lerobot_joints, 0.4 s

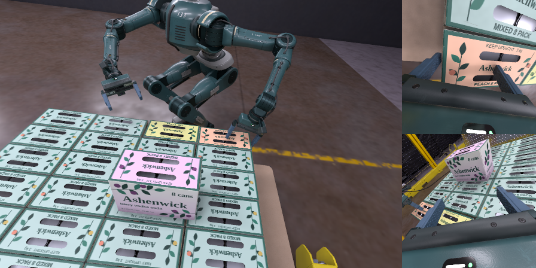R joints 79 -4 -100 58 -11 17 -77, 533 260 607, 16 95 -25, 96 -20 -18, 110. L joints 86 126 -115 102 103 -53 11, 167 582 452, 25 -15 -96, 66 -70 28, 110. Torso joints 16. Camera 789 952 1072, -53 -53 -66, -76 65 9
{"right_j1.pos": 79.1, "right_j2.pos": -3.6, "right_j3.pos": -99.7, "right_j4.pos": 58.2, "right_j5.pos": -11.1, "right_j6.pos": 16.9, "right_j7.pos": -77.4, "right_grip.pos": 100, "left_j1.pos": 86.0, "left_j2.pos": 126.0, "left_j3.pos": -115.2, "left_j4.pos": 102.0, "left_j5.pos": 103.4, "left_j6.pos": -53.1, "left_j7.pos": 11.2, "left_grip.pos": 100, "t1.pos": 16.3}

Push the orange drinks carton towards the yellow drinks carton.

{"right_j1.pos": 79.3, "right_j2.pos": -3.5, "right_j3.pos": -99.8, "right_j4.pos": 58.4, "right_j5.pos": -11.0, "right_j6.pos": 16.9, "right_j7.pos": -77.2, "right_grip.pos": 100, "left_j1.pos": 87.9, "left_j2.pos": 127.8, "left_j3.pos": -112.8, "left_j4.pos": 100.4, "left_j5.pos": 106.8, "left_j6.pos": -58.0, "left_j7.pos": 5.3, "left_grip.pos": 100, "t1.pos": 14.7}
